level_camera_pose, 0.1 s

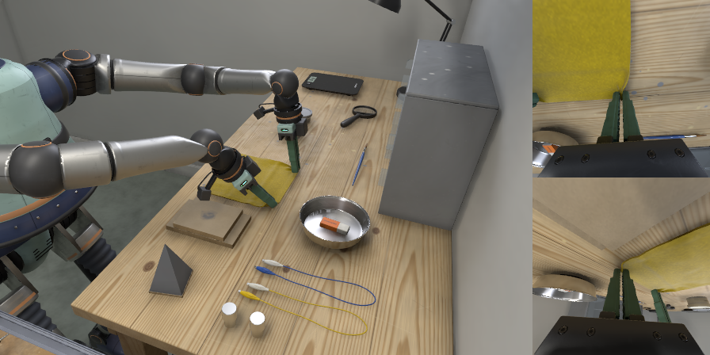R 20 564 714, 57 78 24, -37 -1 93, 4. L 88 565 863, 17 98 -7, 35 0 94, 4. Camera 1461, 1 57 82, 100 -2 0
R505641428557578524463499593004 L522641466517598493535500594004

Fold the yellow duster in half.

R504641429557579524463499593003 L521640466518598493535500594003
